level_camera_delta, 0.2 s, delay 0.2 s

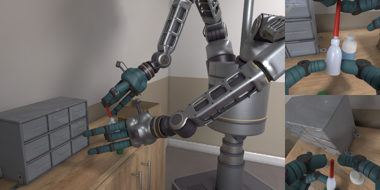R -176 255 964, -76 57 -30, -8 38 92, 22, tips 0 -27 208, 37 161 209, 0 24 211, -37 164 207. L -127 366 925, -77 30 57, 59 0 81, 30, tips 0 32 207, 37 -138 226, 0 -26 211, -37 -137 227. Camera 442, 0 21 98, 100 0 0

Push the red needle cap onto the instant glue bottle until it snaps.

R508517493500500500499t500500500i500503497m500500500r500500500 L500500500500500500486t500498499i500500500m500505498r500500500
